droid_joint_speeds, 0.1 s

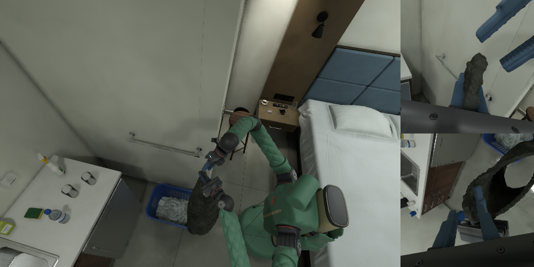R joints 134 20 -78 77 114 -90 114, 685 82 1445, 39 39 -83, -59 -59 -55, 33. L joints 142 51 -102 113 -96 30 45, 710 88 1376, 74 -66 -13, -67 -75 0, 5. Torso joints 431. Camera 647 527 2362, 11 -58 -81, -97 -24 4

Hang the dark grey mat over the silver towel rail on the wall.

[0.14, 0.27, 0.00, 0.18, 0.12, -0.10, -0.05, 0.70, -0.02, -0.02, -0.01, -0.02, -0.02, -0.02, 0.00, 1.00, 0.005]
